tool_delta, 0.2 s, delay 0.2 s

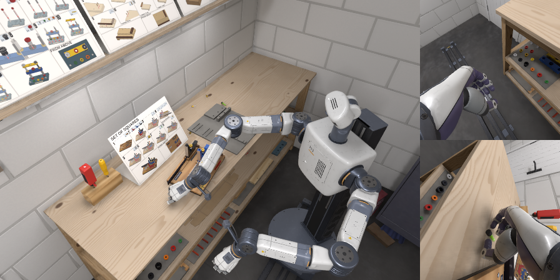R -183 1250 867, -32 86 39, -77 0 -64, 15, tips 17 26 106, 18 68 108, 7 44 74, -10 40 66, -21 39 59. L 41 1225 548, -4 91 42, 75 -24 61, 18, tips 15 -31 124, 21 -64 125, 4 -63 125, -12 -64 122, -27 -66 110. Base. Camera 1253, 0 70 72, 100 1 0

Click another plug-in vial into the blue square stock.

R502500503500501500495t500505500i500496500m500500500r500500500l500500500 L500500500500500500501t500500500i500499500l500500500
